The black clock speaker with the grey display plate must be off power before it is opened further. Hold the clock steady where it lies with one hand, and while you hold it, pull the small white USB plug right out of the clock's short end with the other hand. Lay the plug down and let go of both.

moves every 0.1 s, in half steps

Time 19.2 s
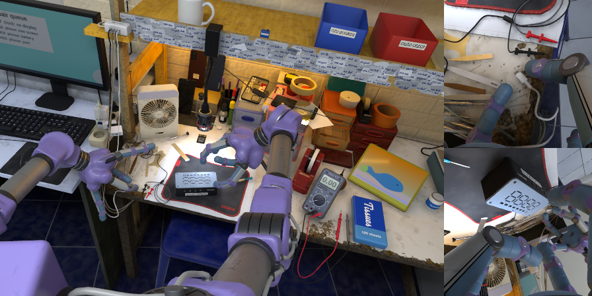C542 R516691439438578509422440483007t500526644i562500679m500552679r438500679 L445717437563573525558477422030t500526679i642500662m501477678r360500663

R515456497 Lt500499500i505500496m499496502r495500496
R513468498 L501500502r495500496
R507484500 L501490504502500496500m498495503r498500498
L505478506503502493500
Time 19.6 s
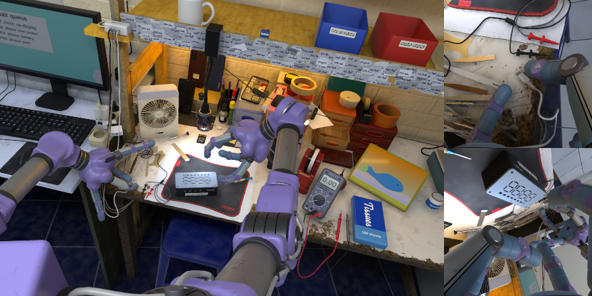C542 R518685439438578509422439483006t500526643i562500679m500552679r438500679 L445715438565572526558476422033t500525679i646500658m500473680r356500659

L506464501504508492500m499499500
L509456491503516490500m500502499r497500497
L508464477501522492500m501503499r497500497
L507472465501528494500
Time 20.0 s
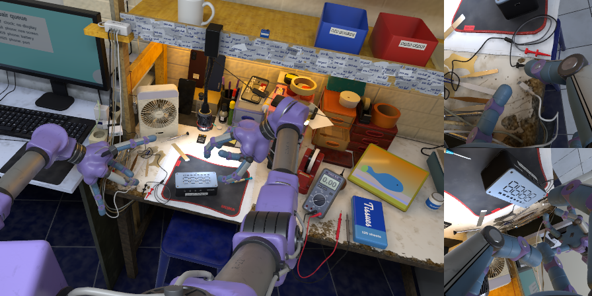C542 R518685439438578509422439483007t500526644i562500679m500552679r438500679 L447707435571568519546475415031t500525679i646500657m500474679r356500660

L503480456500532497500
L500484453500532500500
L498488452498532501500
L495492452498532501500
